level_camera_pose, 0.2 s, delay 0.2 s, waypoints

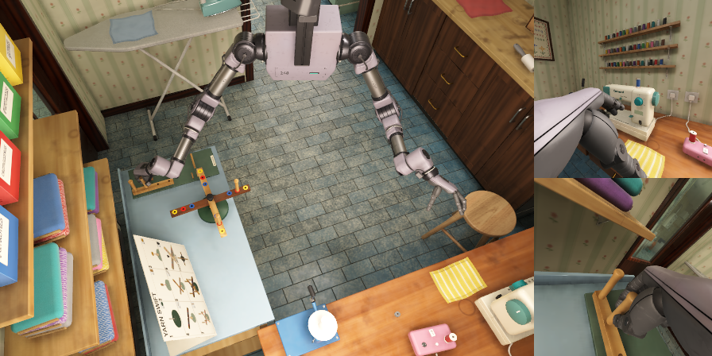R -610 1499 947, -13 99 -1, -90 -11 43, 7, tips 15 34 124, 21 58 125, 5 53 125, -11 40 63, -27 38 57. L 676 1279 672, 4 71 -70, -89 35 30, 96, tips 15 12 123, 26 -105 124, 5 -106 125, -16 -106 122, -40 -102 103. Base. Camera 1573, -1 84 54, 100 1 0
R347875487487599499410489543007t500500500i500500500m500500500r500500500l500500500 L669820418504571430411535530096t500500500i500500500m500500500r500500500l500500500 B500500500

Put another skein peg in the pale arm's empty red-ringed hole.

R367862488488599496403489520000t503528488i499483493m500489494r500501494l500501496 L669820418504571430411534530096
